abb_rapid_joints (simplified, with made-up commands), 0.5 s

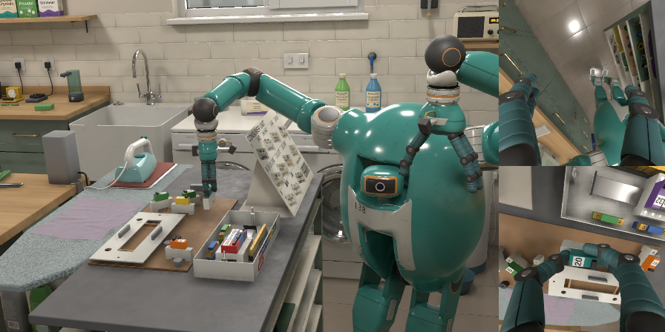R joints 74 114 -65 117 109 -82 -23, 321 -455 1036, 0 1 -100, 71 71 1, 27, tips 0 -24 145, 12 9 142, -12 30 147. L joints 119 81 -72 92 -63 114 -46, 406 305 1248, 0 0 -100, 0 -100 0, 126, tips 0 75 145, 12 -74 147, -12 -74 147. Torso joints 481. Base. Camera 1467 837 1647, -68 -67 -30, -69 72 -5
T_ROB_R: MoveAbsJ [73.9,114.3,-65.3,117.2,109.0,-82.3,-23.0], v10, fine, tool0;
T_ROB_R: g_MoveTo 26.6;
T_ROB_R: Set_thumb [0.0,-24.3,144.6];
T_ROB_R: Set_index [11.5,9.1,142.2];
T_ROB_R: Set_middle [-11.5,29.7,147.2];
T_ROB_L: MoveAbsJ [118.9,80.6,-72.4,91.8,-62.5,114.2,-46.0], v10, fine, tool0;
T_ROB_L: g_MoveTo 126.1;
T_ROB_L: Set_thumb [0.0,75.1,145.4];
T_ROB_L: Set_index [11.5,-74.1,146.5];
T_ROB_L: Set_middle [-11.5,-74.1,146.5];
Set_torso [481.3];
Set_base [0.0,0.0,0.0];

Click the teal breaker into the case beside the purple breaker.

T_ROB_R: MoveAbsJ [75.1,114.5,-63.4,116.2,110.4,-85.4,-23.2], v40, fine, tool0;
T_ROB_R: g_MoveTo 11.6;
T_ROB_R: Set_thumb [0.0,-9.2,139.4];
T_ROB_R: Set_index [11.5,9.3,141.7];
T_ROB_R: Set_middle [-11.5,6.0,140.8];
